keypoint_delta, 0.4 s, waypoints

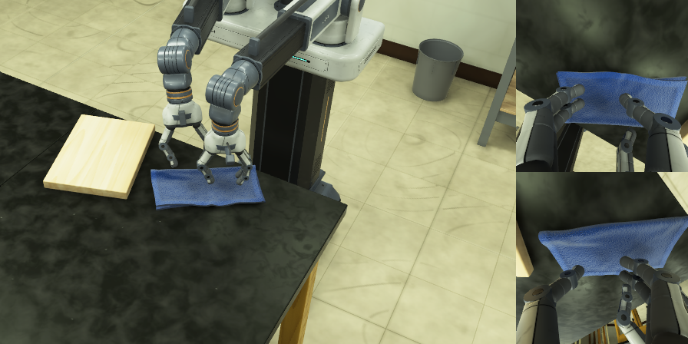R -97 1028 1233, 15 94 -31, 98 -11 15, 51, tips 0 -35 146, 12 33 147, -12 33 147. L -6 1031 1176, 4 100 3, -99 4 -14, 50, tips 0 34 145, 12 -33 147, -12 -33 147. Camera 1106, 5 65 76, 100 -7 0

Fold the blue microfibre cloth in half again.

R542498517489502507498506511t500500500i500500500m500501500 L461500500493499501502500502t500501500i500500500m500499500
